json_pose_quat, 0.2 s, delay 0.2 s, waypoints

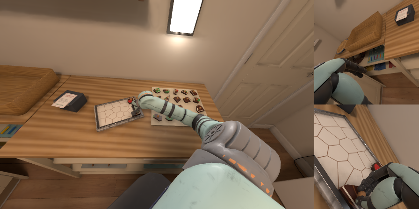R 499 -278 39, 0 0 -100, 100 -9 0, 7, tips 12 29 104, 20 47 105, 5 49 106. L 375 417 302, 0 0 -100, -100 0 0, 81, tips 13 10 103, 18 -89 104, 3 -90 105. Base. Head -42 42. Camera 125 -56 577, 46 -50 -73, -67 -74 9
{"right": {"position": [0.499, -0.278, 0.039], "rotation": [0.002, -0.737, -0.676, 0.000], "gripper": 0.007, "thumb": [0.012, 0.029, 0.104], "index": [0.020, 0.047, 0.105], "middle": [0.005, 0.049, 0.106]}, "left": {"position": [0.375, 0.417, 0.302], "rotation": [0.001, 0.707, -0.707, 0.000], "gripper": 0.081, "thumb": [0.013, 0.010, 0.103], "index": [0.018, -0.089, 0.104], "middle": [0.003, -0.090, 0.105]}, "base": [0.000, 0.000, 0.000], "head": [-0.737, 0.727]}

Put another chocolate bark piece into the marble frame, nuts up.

{"right": {"position": [0.498, -0.279, 0.038], "rotation": [0.001, -0.737, -0.676, 0.000], "gripper": 0.012, "thumb": [0.012, 0.026, 0.104], "index": [0.021, 0.050, 0.105], "middle": [0.005, 0.053, 0.106]}, "left": {"rotation": [0.000, 0.707, -0.707, 0.000]}, "base": [0.000, 0.000, 0.001], "head": [-0.736, 0.727]}
